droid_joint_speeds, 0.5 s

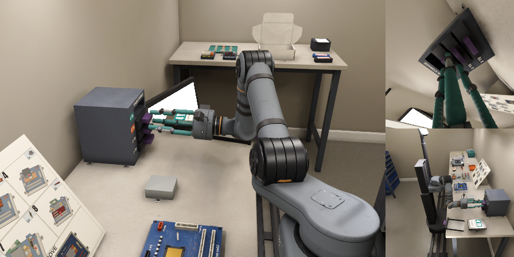R joints 46 32 55 114 69 108 -114, 534 -447 122, 100 -2 3, 3 0 -100, 41. Torso joints 673. Base. Camera 269 511 592, 13 -88 -45, -99 -14 -1

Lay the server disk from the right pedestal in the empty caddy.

[0.27, -0.03, -0.32, -0.23, -0.44, -0.08, 0.64, 0.44, 0.001, 0.000, 0.000, 0.000]
